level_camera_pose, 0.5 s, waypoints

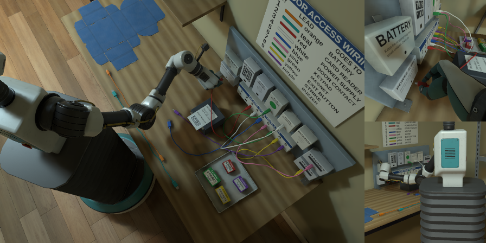R 124 1156 652, 50 81 31, 53 0 -85, 2, tips 16 34 124, 16 57 125, 7 45 62, -10 43 56, -22 42 51. Base. Camera 1216, -4 93 36, 100 5 0
R531789413550581531553500415002t500500500i500500500m500500500r500500500l500500500 B500500500

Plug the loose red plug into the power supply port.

R533789414551582528548500412000t501511497i502489496m500500501
